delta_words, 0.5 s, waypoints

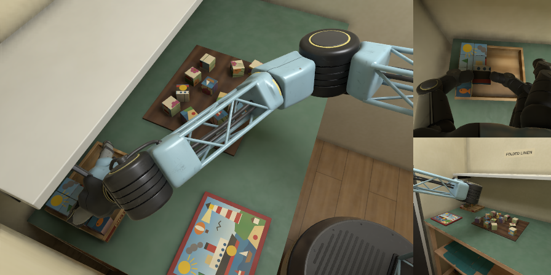R -263 638 260, -58 76 28, 41 -2 91, 32, tips 0 -29 158, 30 111 167, 0 26 160, -30 111 168. Camera 738, 1 84 54, 100 -1 0

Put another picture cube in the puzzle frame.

R left 4 down 39 near 1 close 15t500501500i500500500m500498500r500506495
